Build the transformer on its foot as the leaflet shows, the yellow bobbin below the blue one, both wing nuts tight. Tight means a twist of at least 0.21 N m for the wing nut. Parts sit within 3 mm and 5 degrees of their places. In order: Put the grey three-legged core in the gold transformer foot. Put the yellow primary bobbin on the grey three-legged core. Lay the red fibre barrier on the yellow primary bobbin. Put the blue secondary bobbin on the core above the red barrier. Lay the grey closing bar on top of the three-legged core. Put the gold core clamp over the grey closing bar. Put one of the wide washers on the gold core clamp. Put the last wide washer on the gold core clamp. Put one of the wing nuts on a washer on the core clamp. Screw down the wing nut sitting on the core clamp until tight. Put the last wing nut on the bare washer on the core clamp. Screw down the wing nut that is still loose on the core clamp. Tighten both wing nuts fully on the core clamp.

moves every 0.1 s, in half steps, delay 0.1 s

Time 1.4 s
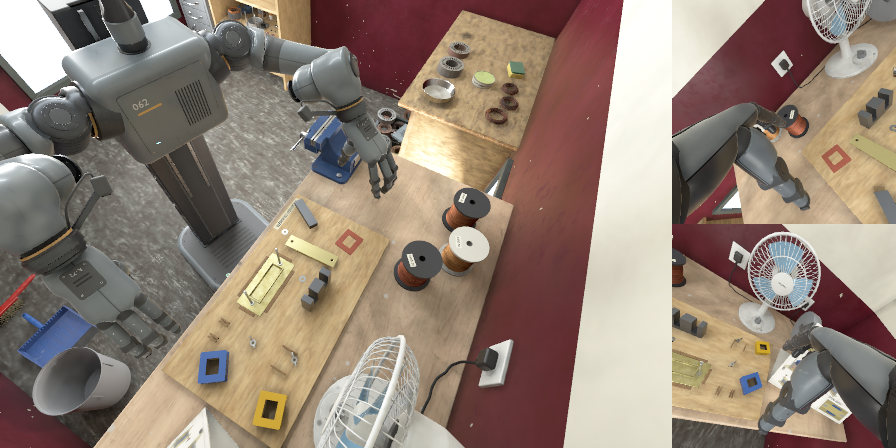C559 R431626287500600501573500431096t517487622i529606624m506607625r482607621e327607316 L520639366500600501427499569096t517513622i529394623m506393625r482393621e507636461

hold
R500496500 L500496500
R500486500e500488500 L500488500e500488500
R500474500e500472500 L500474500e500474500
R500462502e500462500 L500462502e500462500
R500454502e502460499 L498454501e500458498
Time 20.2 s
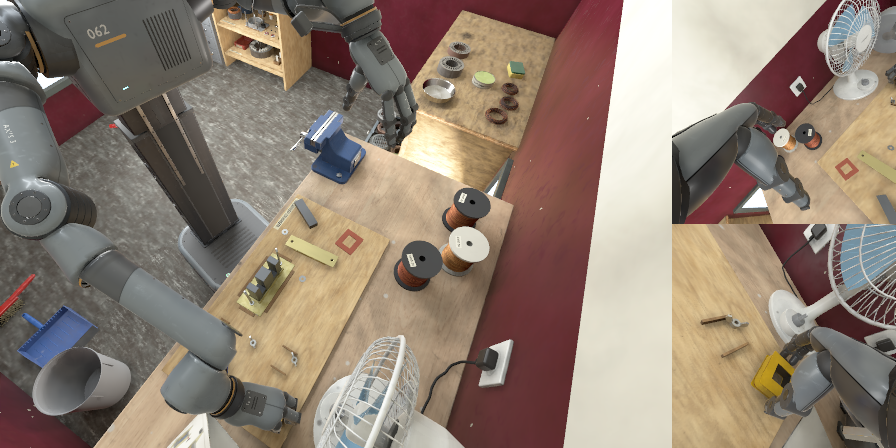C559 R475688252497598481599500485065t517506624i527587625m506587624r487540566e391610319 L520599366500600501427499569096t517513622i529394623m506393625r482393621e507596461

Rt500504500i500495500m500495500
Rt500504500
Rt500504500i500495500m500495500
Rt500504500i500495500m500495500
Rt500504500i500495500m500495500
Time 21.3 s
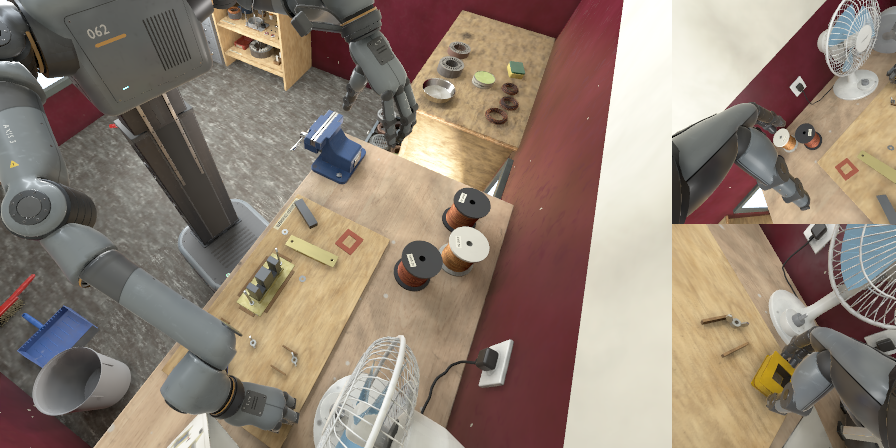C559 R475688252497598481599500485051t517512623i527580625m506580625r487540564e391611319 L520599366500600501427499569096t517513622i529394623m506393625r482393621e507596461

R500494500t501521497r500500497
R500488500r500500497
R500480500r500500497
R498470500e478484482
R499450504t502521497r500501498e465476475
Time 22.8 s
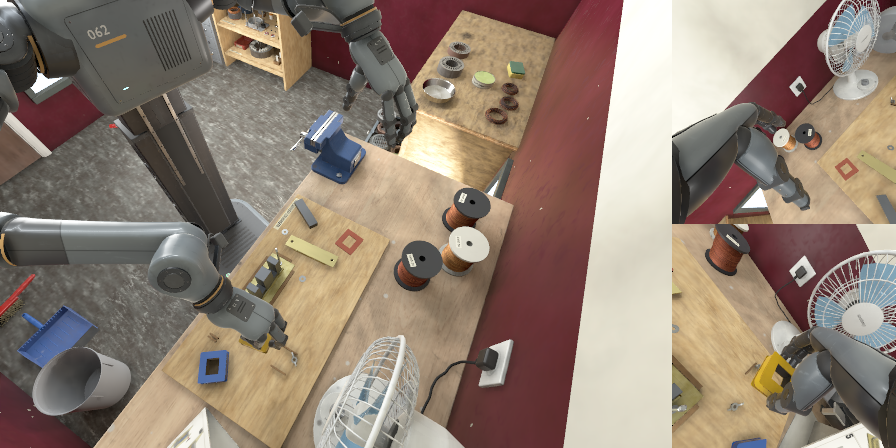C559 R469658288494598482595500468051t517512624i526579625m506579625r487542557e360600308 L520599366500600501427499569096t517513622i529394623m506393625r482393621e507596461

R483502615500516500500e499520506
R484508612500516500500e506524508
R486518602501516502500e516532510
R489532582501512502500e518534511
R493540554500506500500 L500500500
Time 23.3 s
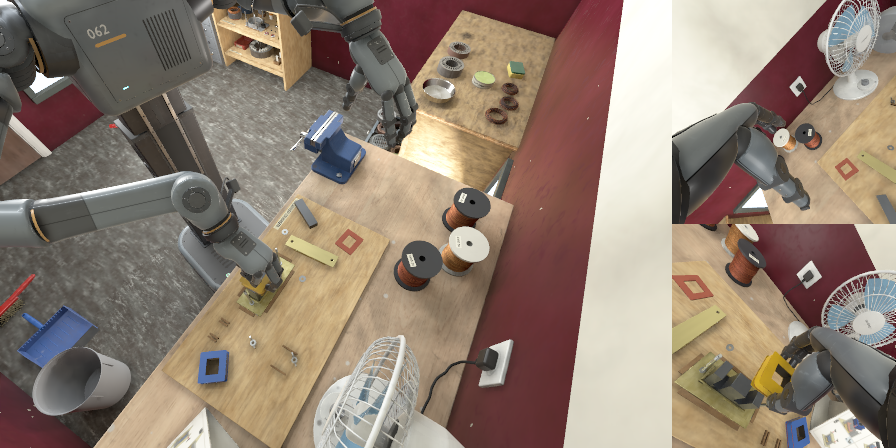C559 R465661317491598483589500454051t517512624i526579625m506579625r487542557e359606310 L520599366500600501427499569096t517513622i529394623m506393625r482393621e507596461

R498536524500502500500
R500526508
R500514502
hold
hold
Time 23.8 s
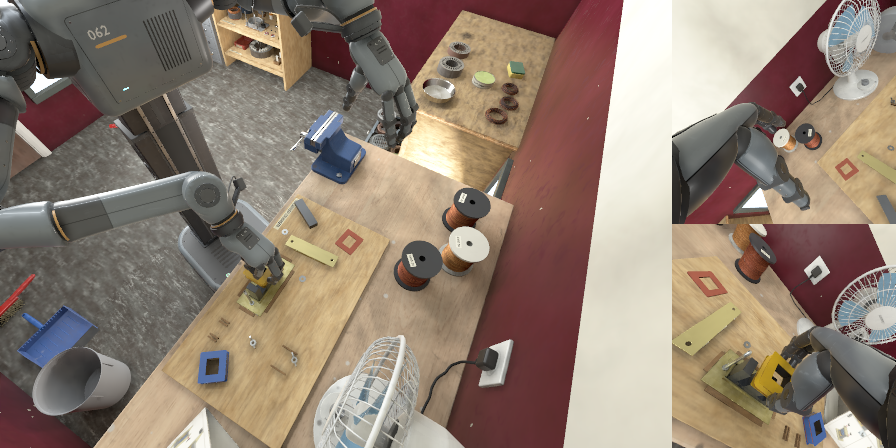C559 R464668322491598483588500452051t517512624i526579625m506579625r487542557e361612312 L520599365500600501427499569096t517513622i529394623m506393625r482393621e507596461

hold
R499502498504500501500
R499510496506498500500
R499520498
R498526500
R500532502
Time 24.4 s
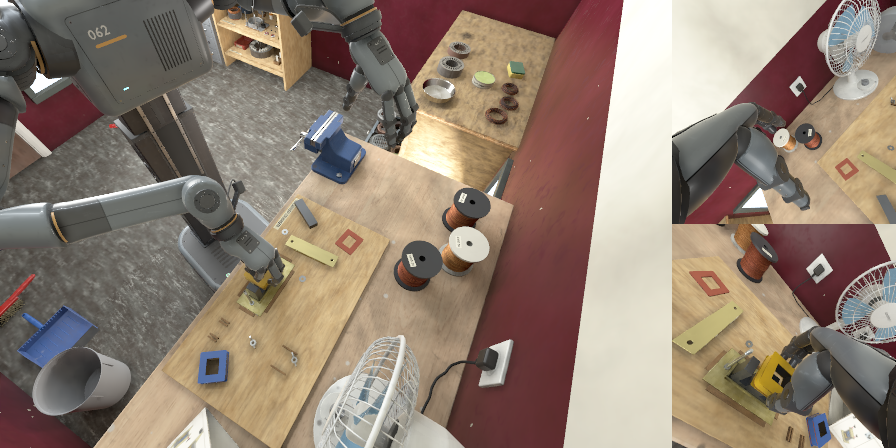C559 R464671321491599486588501453051t517512624i526579625m506579625r487542557e360612313 L520599365500600501427499569096t517513622i529394623m506393625r482393621e507596461

R500532500
R500530500
R500530500
R500528500
R500522500
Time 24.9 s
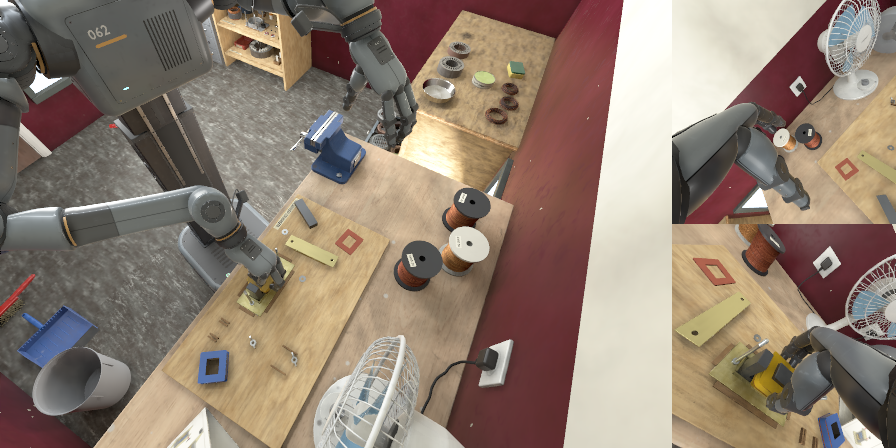C559 R464680321491599486588501453051t517512624i526579625m506579624r487542557e360617315 L520599366500600501427499569096t517513622i529394623m506393625r482393621e507596461

R500514502
R500508502
R500504500
hold
hold
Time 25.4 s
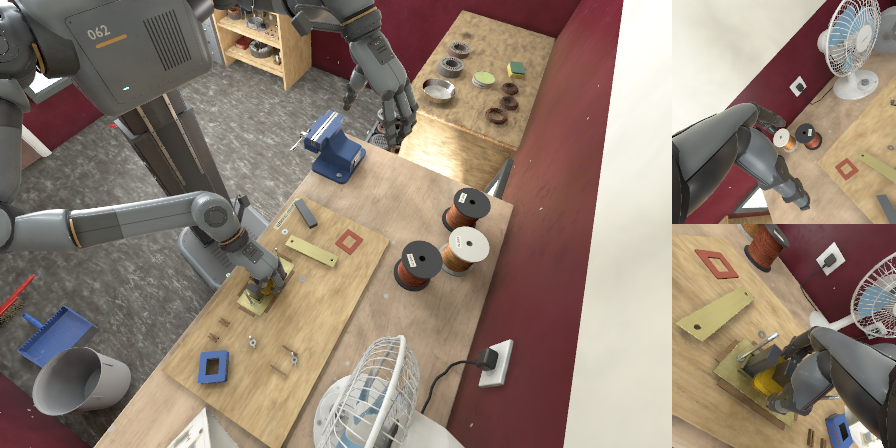C559 R464683321492599486588501453051t517512624i526579625m506579624r487542557e360618316 L520599366500600501427499569096t517513622i529394623m506393625r482393621e507596461

hold
Lm500501500
Lm500515500r501508501
Lm500547486r503537497
Li500501500m500555466r505562472
Lm500543454r504556453
Lm500519464r502529451
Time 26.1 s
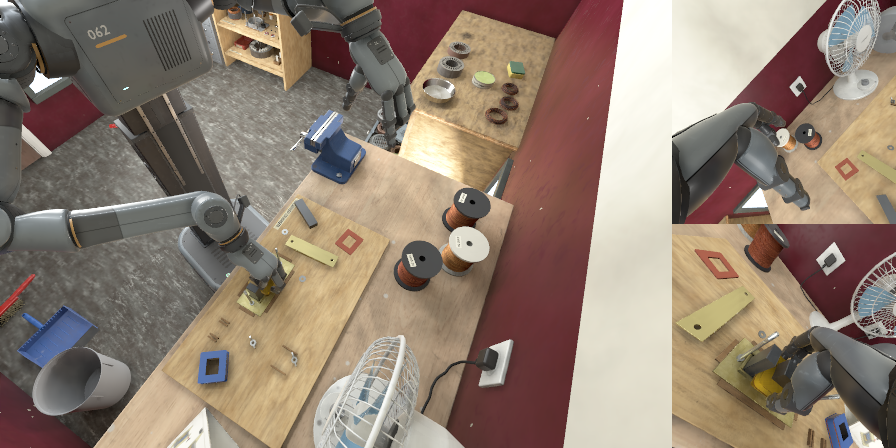C559 R464683321491599486588501453051t517512624i526579625m506579624r487542557e360618316 L520599366500600501427499569080t517513622i529394624m506437611r485431617e507596461

hold
Lm500502494r500500490
Lr500500497
Rt501511499i500495499m500495499 L500506500t500495502i499510502
Rt500501500i500499500m500499500 L499516498t500489502i498516500
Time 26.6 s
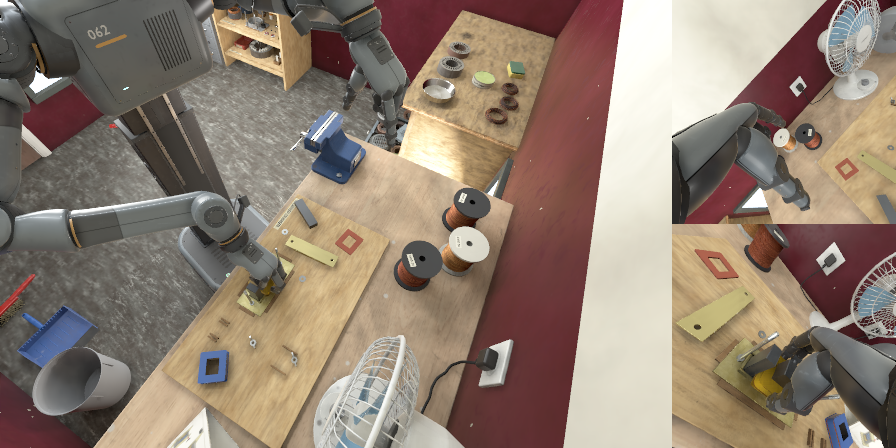C559 R464683321491599486588501453051t517512624i526579625m506579624r487542557e360618316 L520599366500600501427499569071t517513622i529395624m506456575r487460568e507596461

R500500500t500499500i500501500m500501500 L500534494500498500500i499515498
R500498500t500499500i500502500m500502500 L499556489500494500500t500489500i499512492
R500496500t500498500i500502500m500502500e501492496 L499580487500492500500t500490496
R500496500t500498500i500503500m500503500 L498602485498492500500t500489491i500504493
R500490500t500495500i501505500m500506500r500499504 L498614483499492498500t500491495i500504498r500500499
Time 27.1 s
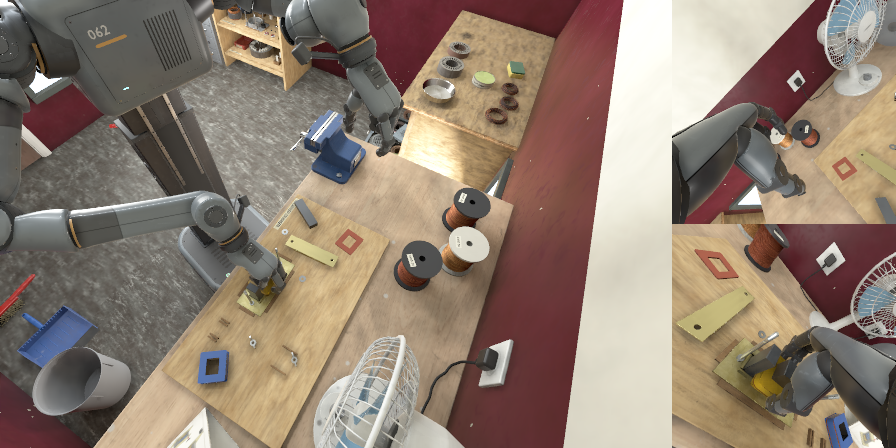C559 R464683321491599486588501453056t517509624i527582625m506581624r487542557e360618315 L519611364500600501425499566045t517498623i527416618m506456575r487460567e506601462

R500482502t500497500m500505500r500499505 L498616483500492498500t500487502i499513496m500500497r500500497
R500464500t500499500r500499505 L498614483500492500500t500502501i500500499m500500499r500500499
R499442496r500499505 L498618483498492500500t500500496i500498500m500500501
R491424485r500499505 L498616483499490498500t501494496i500503500m500500499r500499500e480542499
R481418468502500499500 L496616484499490498500t500503497i500497500m500500501r500500501e479538493
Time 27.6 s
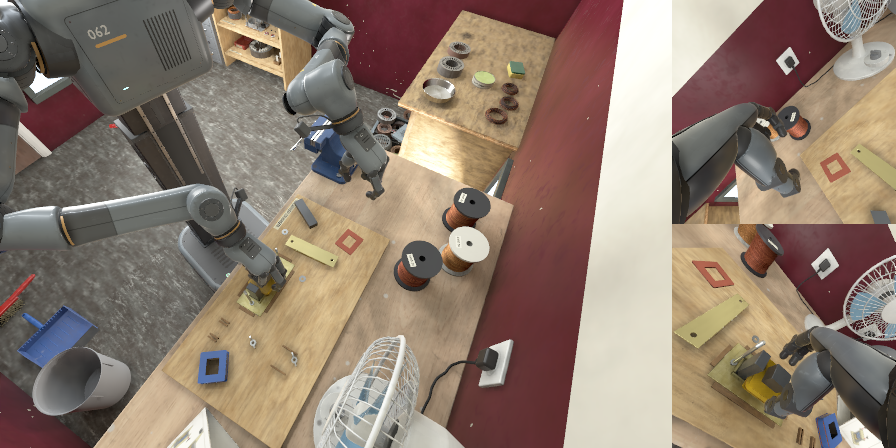C559 R464675321492599486588501453064t517506624i527586625m506587624r487541563e360614314 L519643359500600501420500560033t517489619i527421615m506456574r487460566e501615463

R469424445505500497500 L496614484498492500500t500500501i500501499
R456444423507500498500 L496612483498492500500t500495500i500505499m500500498r500500498
R448466411507500496500e434442493 L498602485498492500500t500502499i500498500m500500501r500500501
R446478404507500496500e436442498 L499586487499494498500t500503497i501495501m500500501r500500501
R447486402509502496500 L500564494
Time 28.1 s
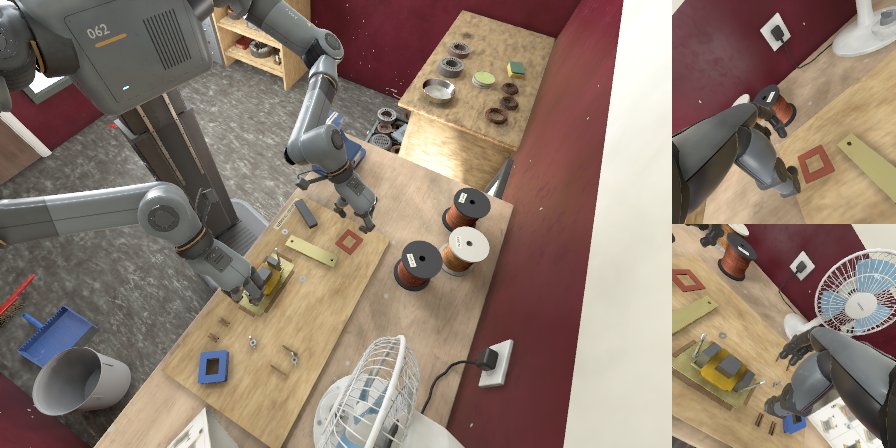C559 R455658305494599490588500453064t517506624i527587625m506587624r487540567e346600310 L518673355501600500416501554027t518484617i526425614m506456573r487460565e495625460

R448490404509502496500 L500538498500498500500
R446494404507502496500 L500522500
R448496406505500495500
R453498416505500497500
R461498432505502497500
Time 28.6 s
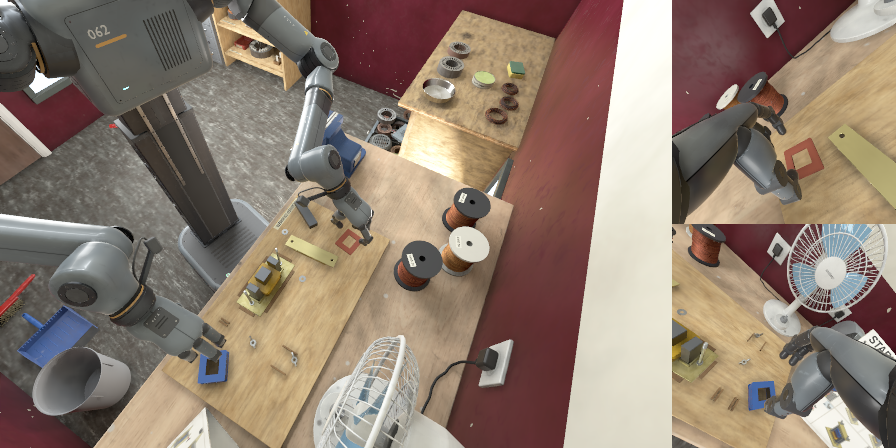C559 R441656279498600497588500453064t517506624i527587625m506587624r487540567e334589312 L518683354501600500415501552036t517489614i527418615m506456575r487460567e492629458

R472498449505502497500
R481500468
R492500483
hold
hold
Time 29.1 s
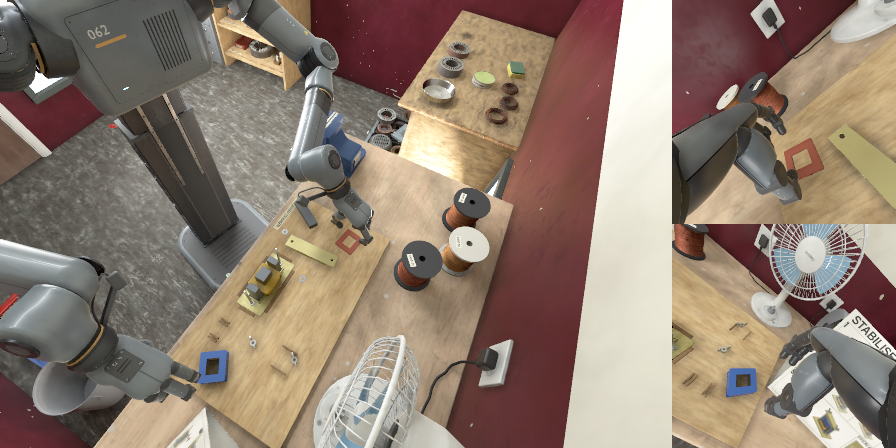C559 R434656267500600501588500452064t517506624i527587625m506587624r487540567e332586312 L518683354501600500415501552036t517489614i527418615m506456575r487460567e492629458

hold
L500504500
L500510500
L500520500
L500528500
L500536500e495506497
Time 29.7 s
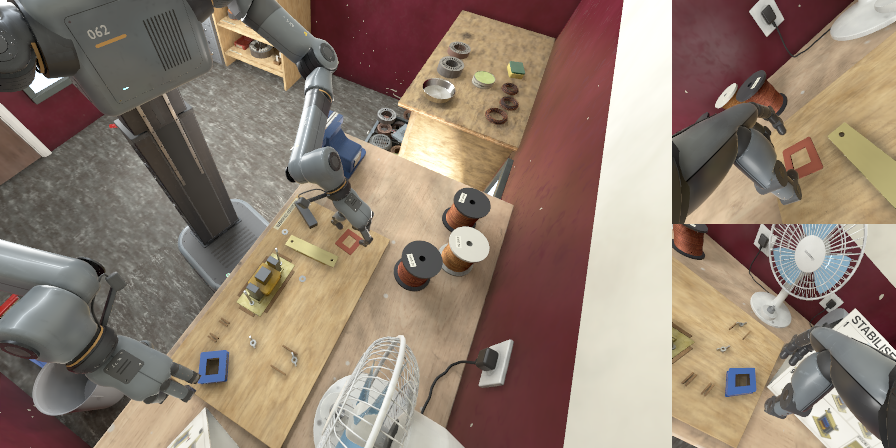C559 R434656267500600501588500452064t517506624i527587625m506587624r487540567e332586312 L518685354501600500415501552036t517489614i527418615m506456575r487460567e492630458

L500538500e495506497
L500528500e495506497
L498518500
L500508500
hold
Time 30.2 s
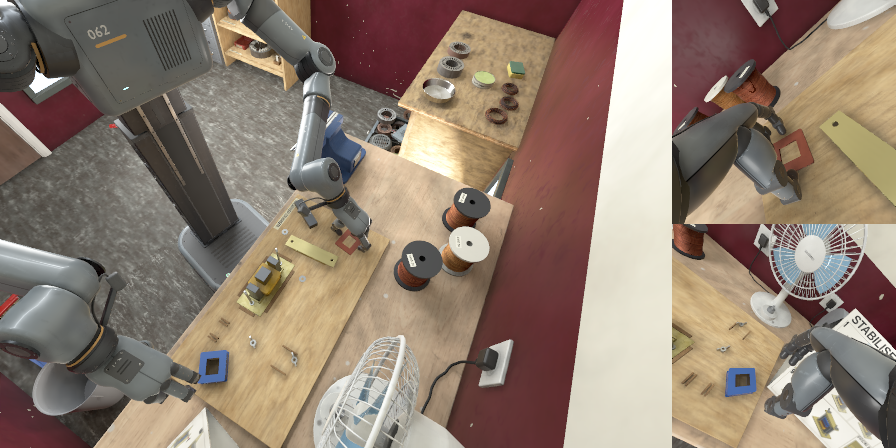C559 R434656267500600501588500452064t517506624i527587625m506587624r487540567e332586312 L518693354501600500415501552036t517490614i527418615m506456575r487460567e490631457

R500500500
Lt500501500
L500504500t500498496i500502496
L500508500t500495494i500505494
L500510500
L500510500t500495497i500505497
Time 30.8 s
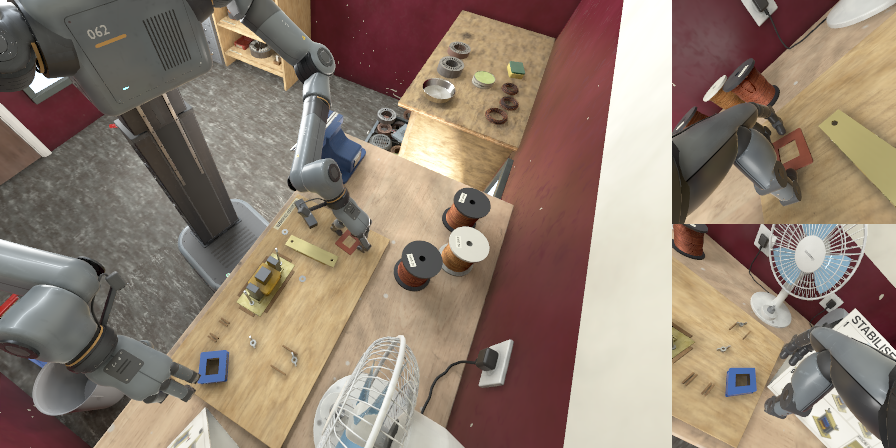C559 R434656267500600501588500452064t517506624i527587625m506587624r487540567e332586312 L518694354501600500415501552033t517488610i527420612m506456575r487460567e490632457

L500508502t500499500i500501500
L500508502t501497500i500504500m500500499r500500499
Lt501495500i500507499m500500497r500500497
hold
Lm500500497r500500497
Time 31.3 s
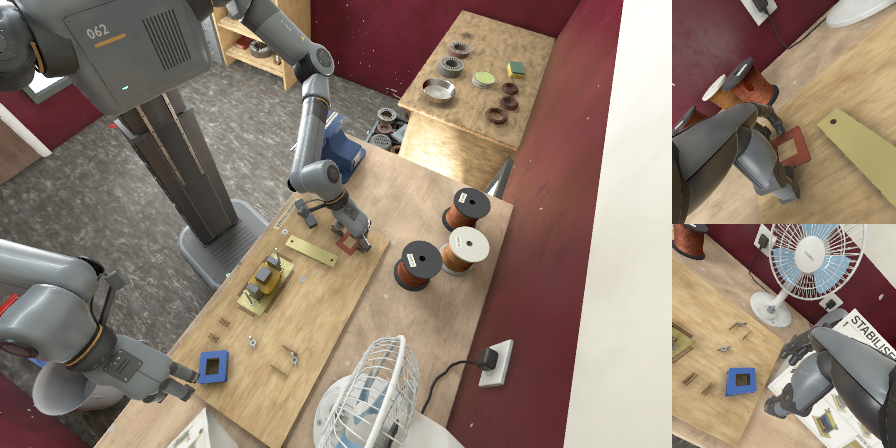C559 R434656267500600501588500452064t517506624i527587625m506587624r487540567e332586312 L518695354502600500415502552030t517485608i527421610m506456574r487460566e490632457

Lm500500497r500500497
Lm500500497r500500497
hold
Lm500500497r500500497
hold
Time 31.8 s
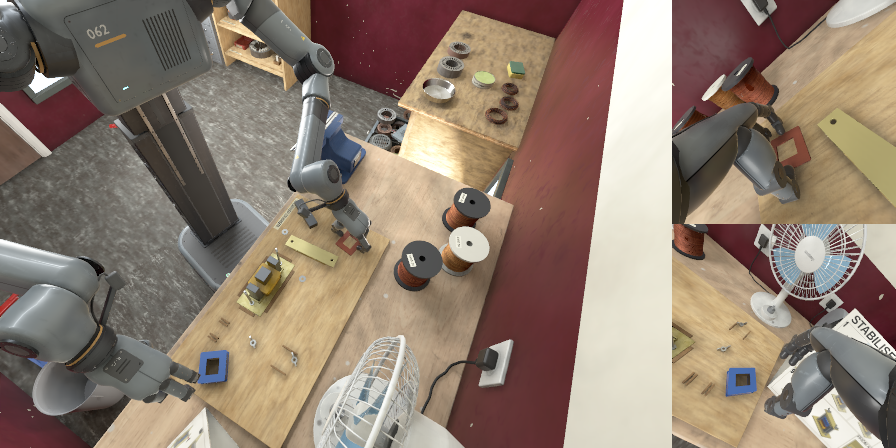C559 R434656267500600501588500452064t517506624i527587625m506587624r487540567e332586312 L518695354501600500415501552030t517485608i527421610m506456569r487460561e490632457

L500504502
L500502502m500500497r500499498
L500494502
L500486502
L500472500m500499498r500499499
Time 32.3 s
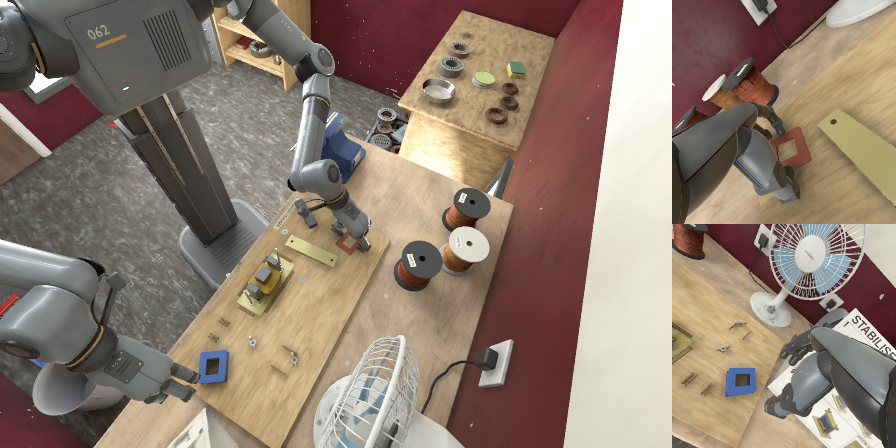C559 R434656267500600501588500452064t517506624i527587625m506587624r487540567e332586312 L518694354501600500415501552030t517486609i527421610m506456565r487459558e490632457

L498458500
L497438497
L491420494e519476499
L470412482500498500500e517478484
L446414468500494500500
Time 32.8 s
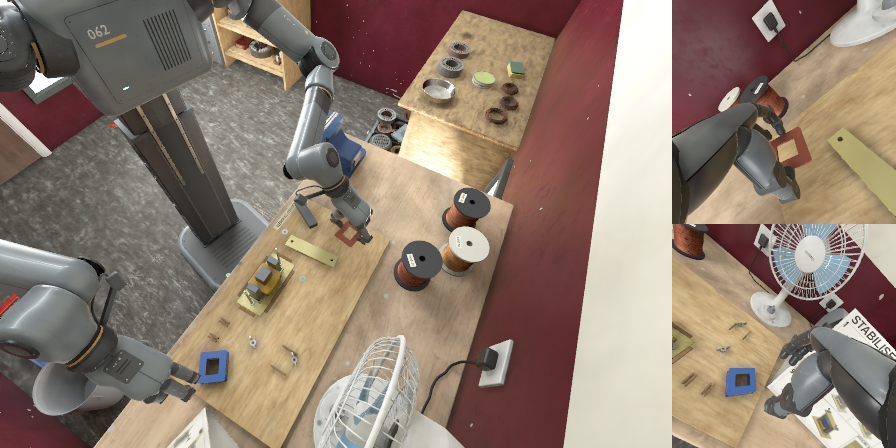C559 R434656267500600501588500452064t517506624i527587625m506587624r487540567e332586312 L516679353502600500415502552031t517486609i527421610m506455563r487458557e493628458

L423432456500492500500
L409456446502492500500
L401476442502492500500
L402486440500490500500e467506417
L399494441500490500500e460504415
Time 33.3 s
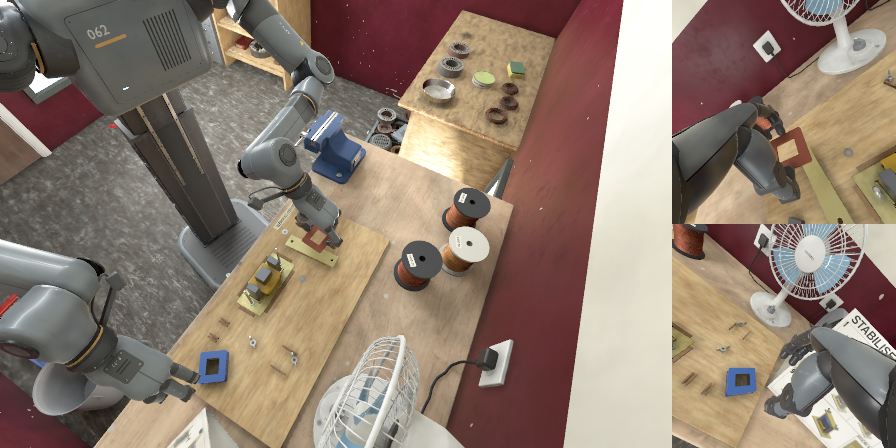C559 R434656267500600501588500452064t517506624i527587625m506587624r487540567e332586312 L494665340502600500411501546031t517486609i527421610m506455563r487458557e490629442

L399498441500492500500e451504417
L401508444500492500500e445502424
L408516448500492500500
L430530459500494500500
L455540474
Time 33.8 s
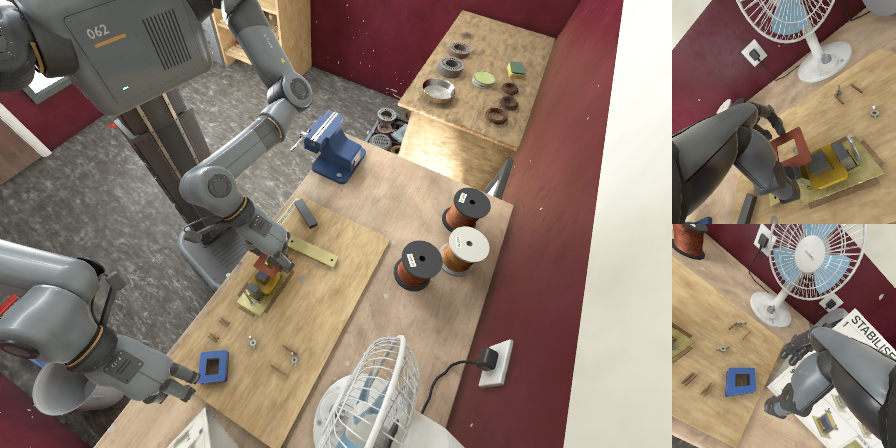C559 R434656267500600501588500452064t517506624i527587625m506587624r487540567e332586312 L468667324502600500408502538031t517486609i527421610m506455563r487458557e476630421

L480538489
L494530499
hold
L500504500
hold
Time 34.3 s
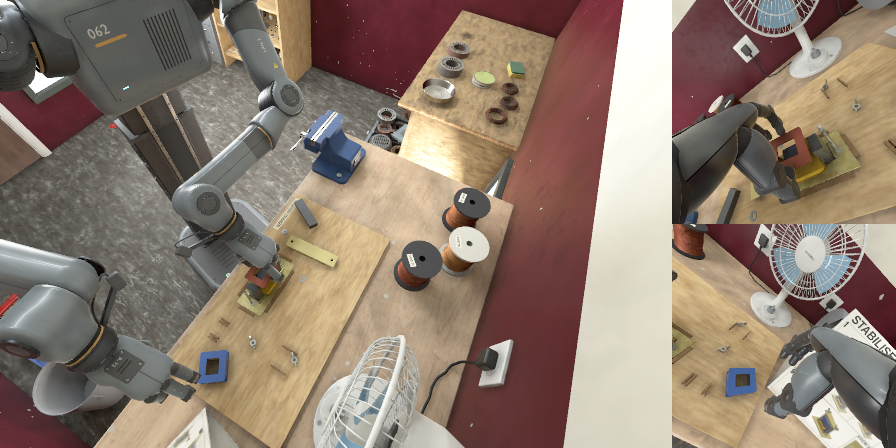C559 R434656267500600501588500452064t517506624i527587625m506587624r487540567e332586312 L464674322502600500407502538031t517486609i527421610m506455563r487458557e470631418

L500500500
hold
L501500502500498500500
hold
hold
L500502500497498503500
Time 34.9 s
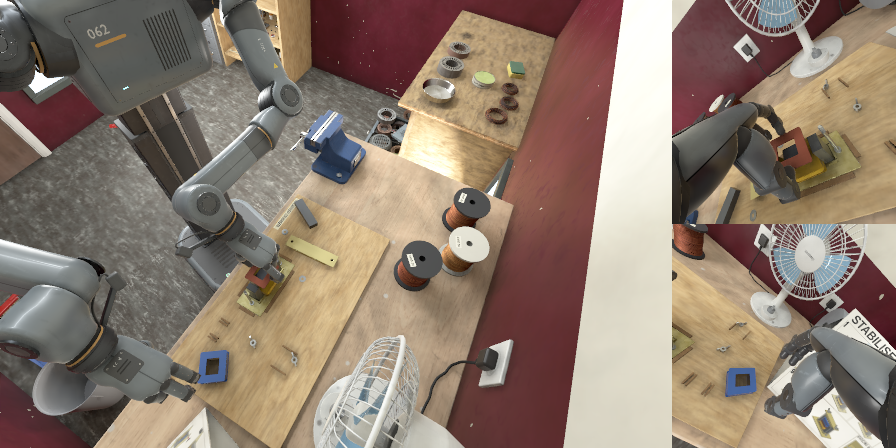C559 R434656267500600501588500452064t517506624i527587625m506587624r487540567e332586312 L464674322502600500407502537031t517486609i527421610m506455563r487458557e470631418

L500504500495496505500
L500512500497496505500
L500522502497498503500
L500526502
L500526500
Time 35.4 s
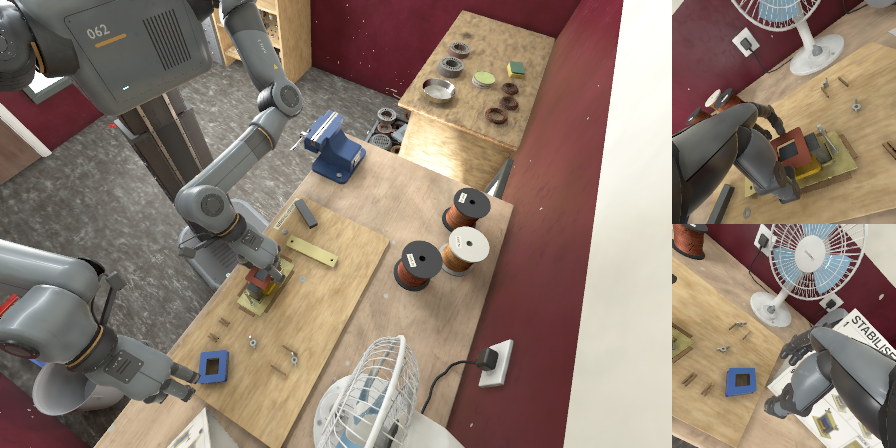C559 R434656267500600501588500452064t517506624i527587625m506587624r487540567e332586312 L464677322499600497406500535031t517486609i527421610m506455563r487458557e470633419

L500524500
L500522500
L500522500e502500499
L500510500
hold
